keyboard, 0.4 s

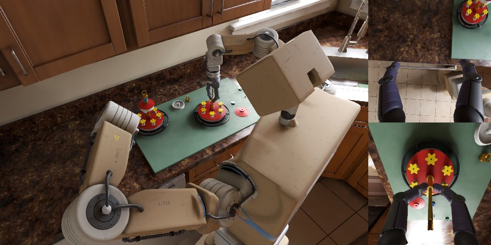R 110 789 962, 1 100 0, -44 0 90, 8, tips 0 -11 146, 0 13 146. L -265 623 495, -28 88 38, 81 0 58, 126, tips 0 75 146, 0 -74 147. Base. Camera 917, -3 70 71, 100 4 0

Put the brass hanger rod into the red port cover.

R> d1 w1 q6 z4 thumb 0 -12 4 index 0 17 5
